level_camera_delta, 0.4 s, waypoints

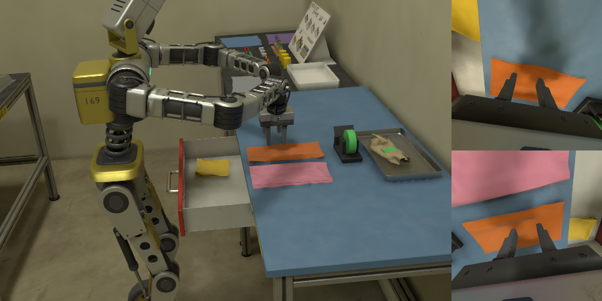R 127 764 1606, -2 99 12, -100 -1 -7, 40. L 120 765 1705, 0 99 -10, 100 0 7, 41. Base. Camera 1713, -3 44 90, 100 6 0

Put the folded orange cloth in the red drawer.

R536537492499501499500 L538537490501500499500 B500500500
